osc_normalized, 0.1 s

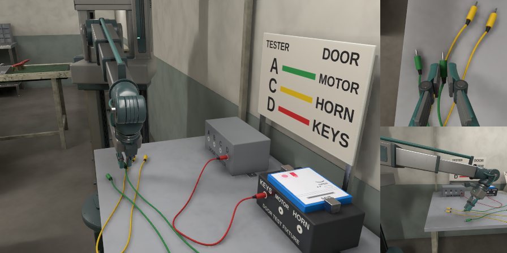R 685 231 57, -44 -23 -87, -48 88 1, 11. Base. Camera 1536 464 487, -94 -4 -35, -4 100 0

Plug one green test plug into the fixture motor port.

[0.075, 0.092, 0.036, 0.032, 0.020, -0.109, 1.00, 0.000, 0.000, 0.000]
